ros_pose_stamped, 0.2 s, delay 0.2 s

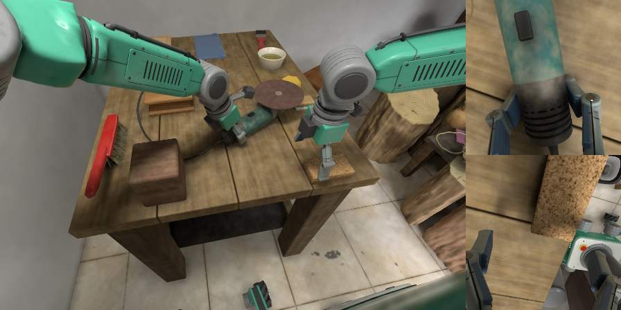R 385 -296 60, 0 1 -100, -100 4 0, 106. L 553 -157 20, 15 -34 -93, -91 -42 0, 49. Camera 118 -25 468, 62 -18 -77, -28 -96 0
right_pose: {position: {x: 0.3855, y: -0.2959, z: 0.0596}, orientation: {x: -0.692, y: 0.722, z: 0.004, w: 0.000}}
right_gripper: {position: 0.1063}
left_pose: {position: {x: 0.5532, y: -0.1572, z: 0.0201}, orientation: {x: 0.827, y: -0.529, z: 0.159, w: 0.102}}
left_gripper: {position: 0.0491}

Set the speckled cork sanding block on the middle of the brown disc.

right_pose: {position: {x: 0.3715, y: -0.3427, z: 0.0591}, orientation: {x: -0.681, y: 0.732, z: 0.001, w: 0.002}}
left_pose: {position: {x: 0.5529, y: -0.1576, z: 0.0203}, orientation: {x: 0.826, y: -0.531, z: 0.159, w: 0.103}}
left_gripper: {position: 0.0394}
